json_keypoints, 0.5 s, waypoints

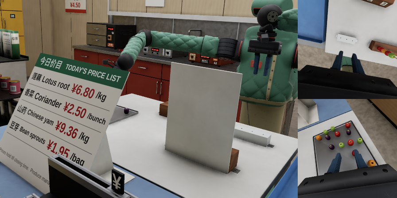R 831 -656 94, 66 -23 -71, -33 -94 0, 40. L 745 58 289, 0 0 -100, -16 -99 0, 28. Base. Camera 1923 207 476, -84 -46 -28, -49 87 5
{"right": {"points": [751.4, -628.6, 179.6, 840.8, -628.0, 94.2, 821.2, -684.5, 94.3]}, "left": {"points": [744.7, 58.2, 409.4, 741.0, 34.6, 289.4, 748.8, 81.7, 289.4]}, "base": [0.0, 0.0, 0.000]}

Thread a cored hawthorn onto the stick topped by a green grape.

{"right": {"points": [764.7, -662.3, 149.7, 854.3, -661.9, 64.5, 834.7, -718.3, 64.6]}, "left": {"points": [744.2, 57.9, 410.0, 740.4, 34.9, 289.9, 748.3, 81.9, 290.1]}, "base": [-0.1, 0.1, -0.001]}
